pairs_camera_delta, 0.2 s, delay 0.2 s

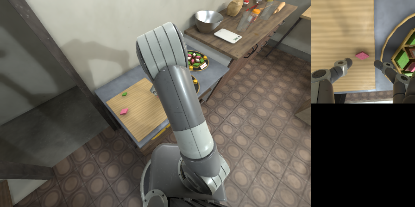R 34 -92 895, 1 53 85, 83 -48 29, 54, tips 0 -39 176, 30 125 157, 0 38 178, -30 123 158. Camera 783, 0 -54 -84

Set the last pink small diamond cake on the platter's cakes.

position x=-2 y=+2 z=+1 rotation rx=+0.1 ry=-0.1 rz=+0.4 grip=+1 thumb thumb_x=+0 thumb_y=+0 thumb_z=+0 index index_x=+0 index_y=+0 index_z=+0 middle middle_x=+0 middle_y=+0 middle_z=+0 ring ring_x=+0 ring_y=+2 ring_z=-1
